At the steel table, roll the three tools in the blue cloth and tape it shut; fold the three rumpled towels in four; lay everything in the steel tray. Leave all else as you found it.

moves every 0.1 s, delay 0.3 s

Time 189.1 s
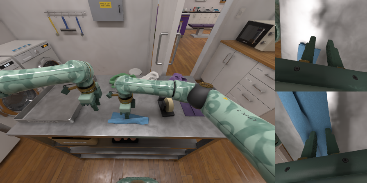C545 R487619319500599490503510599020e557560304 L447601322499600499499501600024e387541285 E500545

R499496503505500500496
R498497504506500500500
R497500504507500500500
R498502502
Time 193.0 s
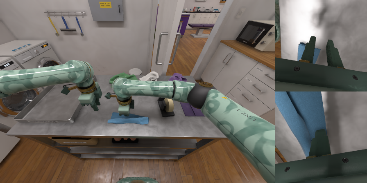C545 R486619321500600501502499600000e557559305 L447601322499600499499501600024e387541285 E500545

R497500501
R498502500
R499503500
hold
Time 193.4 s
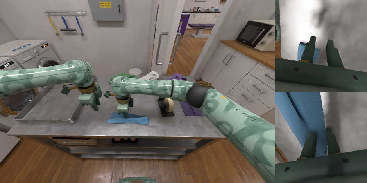C545 R484618322500600499502501600022e555558305 L447601322499600499499501600024e387541285 E500545

hold
hold
hold
R500501499
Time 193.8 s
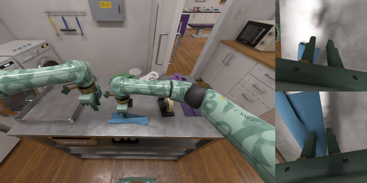C545 R484619322500600499502501600022e554559304 L447601322499600499499501600024e387541285 E500545

R500502499
R500503500
R500503500
hold
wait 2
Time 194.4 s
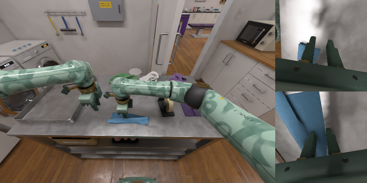C545 R484619322500600499502501600022e554559304 L447601322499600499499501600024e387541285 E500545

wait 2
R500503500500500500495
hold
R501502500
hold
R500502500500501500496
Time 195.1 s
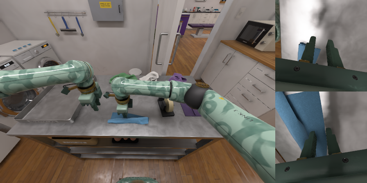C545 R484619322500600499502501600017e554560304 L447601322499600499499501600024e387541285 E500545

hold
hold
hold
R501502500500500500496
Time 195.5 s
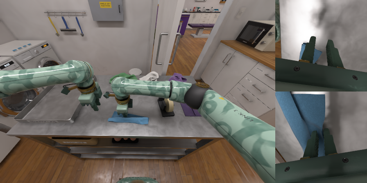C545 R484619322500600499503501600013e554559304 L447601322499600499499501600024e387541285 E500545

hold
hold
hold
R501503500501500500497
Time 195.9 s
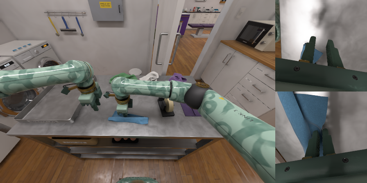C545 R484619322500600499503501600008e554559304 L447601322499600500499500600024e387541285 E500545

hold
R501502500500500499497
hold
R500503500500500500500
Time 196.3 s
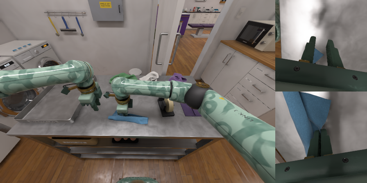C545 R484619322500600499503501600003e554560304 L447601322499600500499500600024e387541285 E500545

R501503500500500500504
hold
hold
hold
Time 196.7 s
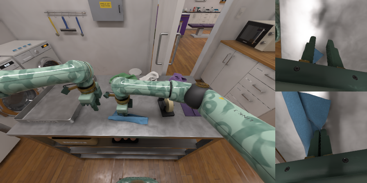C545 R484619322500600499503501600002e554559304 L447601322499600500499500600024e387541285 E500545

hold
R501501500501500500500
R501499499
R500497499502501500500
R500494498503501500500
R500493497503501500500
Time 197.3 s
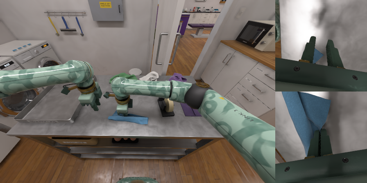C545 R484619322500600500503500600002e554559304 L447601322499600499499501600024e387541285 E500545

R501493497504501500500
R501494497505501500500
R500494496505501500500
R500495496505501500500
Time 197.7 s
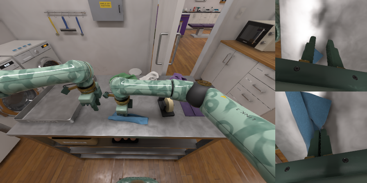C545 R484617321500600504504496600002e555558305 L447601322499600499499501600024e387541285 E500545

R501496496505501500500
R501497494504501500500
R500498494504501500500
R500499493505501500500
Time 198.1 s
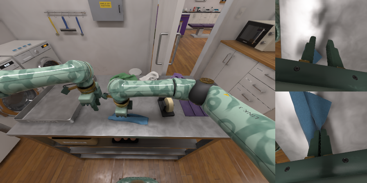C545 R484615320500599512506488599002e556556305 L447601322499600499499501600024e387541285 E500545

R500499493505501500500
R501500494505500500500
R500500494504500500500
R500500495503500500500
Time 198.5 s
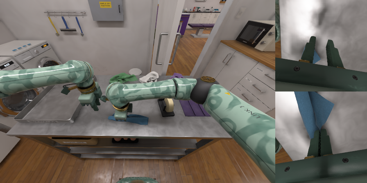C545 R484614317500598519508481598002e556554306 L447601322499600499499501600024e387541285 E500545

R500501496503500500500
hold
hold
hold
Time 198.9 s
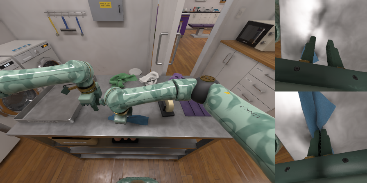C545 R484614315500597525508475596002e556554306 L447601322499600499499501600024e387541285 E500545

hold
R500499502498500500490
R500499504496499500500
R500499507493499500500
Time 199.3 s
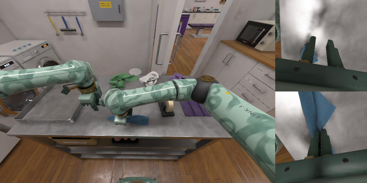C545 R484614315500597526508474596002e556554306 L447601322499600499499501600024e387541285 E500545

R500499509492499500500
R500500509492499500500
R500503509492499500500
R499504509492499500500
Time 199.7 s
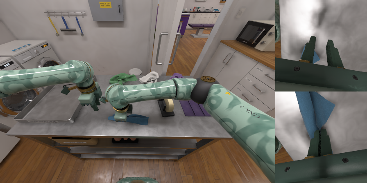C545 R484614317500598518507482598002e556554306 L447601322499600499499501600024e387541285 E500545

R499505508492499500500
R500505509493499500500
R500505509494499500510
R500504509496500500505
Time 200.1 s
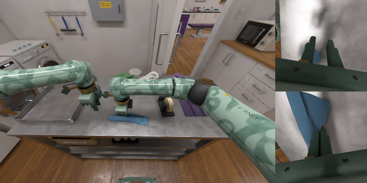C545 R484616321500600505505495600002e555556305 L447601322499600499499501600024e387541285 E500545

R500502508498500500512
R500497505499500500500
R500492502499500500500
R501489500499500500500
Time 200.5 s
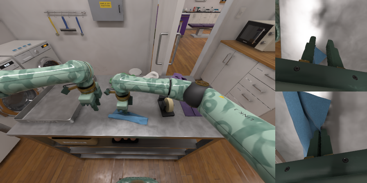C545 R484618325500600496504504600004e553558304 L447601322499600499499501600024e387541285 E500545

R502488499499500500500
R503490499498501500500
R505492499498501500496
R509495498
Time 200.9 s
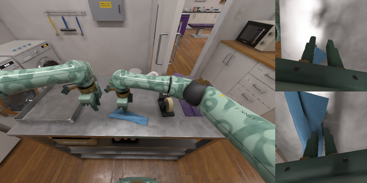C545 R484614326500600495504505600014e552556305 L447601322499600499499501600024e387541285 E500545

R512498497499501500500
R512499496
R512499496499502500500
R513499496
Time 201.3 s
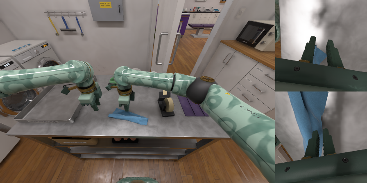C545 R487612326500600493505507600010e555554305 L447601322500600499499501600024e387541285 E500545

R513499497499501499490
R512499497498501499500
R511499496498501500500
R510499497499501500500
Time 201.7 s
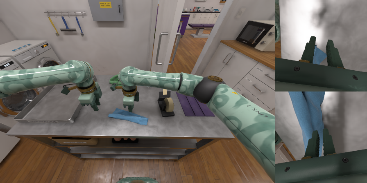C545 R492611324500600491507509599010e561554306 L447601322500600499499501600024e387541285 E500545

R507500498
R504500499
R501499499500501500500
R500499499
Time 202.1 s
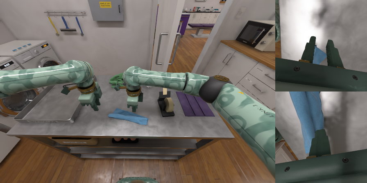C545 R497611323500599490509510599000e565553306 L447601322499600499499501600024e387541285 E500545

hold
hold
R501501498500501500500
R502503496500502499500
R503505494500504499500
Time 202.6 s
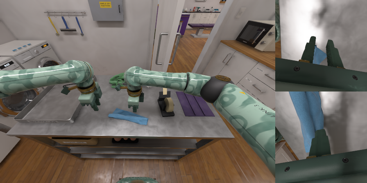C545 R498611323500599490510510599000e567553306 L447601322499600499499501600024e387541285 E500545

R504506493500506499500
R505507494499505499500
R504507495499504500500
R502506497
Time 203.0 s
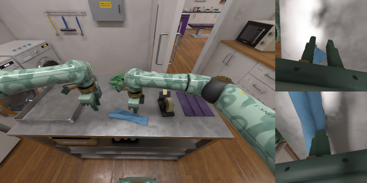C545 R499613321500599490515510598000e567554306 L447601322499600499499501600024e387541285 E500545

R500505498
R500505499
R500505499
R500504499
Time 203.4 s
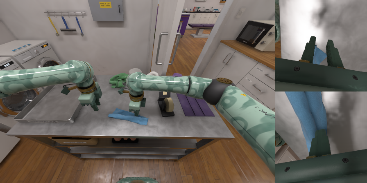C545 R500616320500599489519511597000e569555305 L447601322499600499499501600024e387541285 E500545

R500502500
R500501500
hold
hold
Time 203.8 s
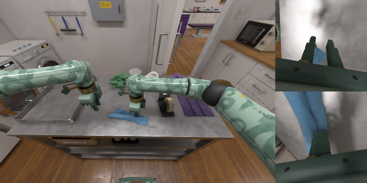C545 R500618320500599489519511597000e569557305 L447601322499600499499501600024e387541285 E500545

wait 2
R500501499
hold
R500501499
R500502500
hold
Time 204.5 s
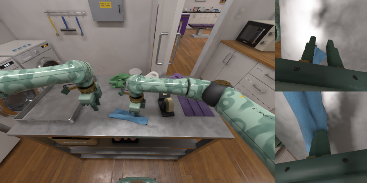C545 R500619320500599489519511598000e569557305 L447601322499600499499501600024e387541285 E500545

hold
R500501499
R500501499500500499510
R500501499500500499507
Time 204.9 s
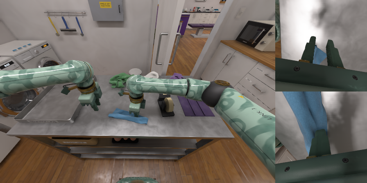C545 R500619320500599489519511598000e569558305 L447601322499600500499500600024e387541285 E500545

R500501498500500500508
R501501498
R501500498500501500505
R500500498
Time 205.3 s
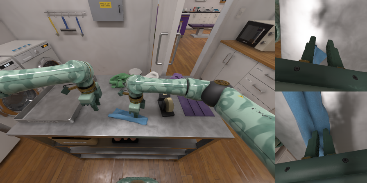C545 R500619320501599489519511598004e569557305 L447601322499600499499501600024e387541285 E500545

R500501498500500500505
hold
R500501498500500500505
R500501497
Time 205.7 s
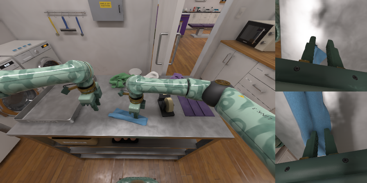C545 R500619319500599489520510597015e569557305 L447601322499600499499501600024e387541285 E500545

hold
hold
R500502499
hold
